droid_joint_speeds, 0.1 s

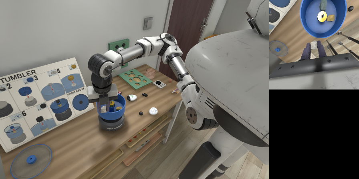R joints 14 107 -78 124 -73 92 122, 492 295 195, 7 -1 -100, -18 -98 0, 23. Torso joints 594. Base. Camera 59 410 671, 66 -40 -63, -46 -89 8

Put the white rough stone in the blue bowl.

[0.42, -0.19, -0.09, 0.09, -0.02, -0.08, -0.11, 1.00, 0.000, 0.000, 0.000, 0.00]
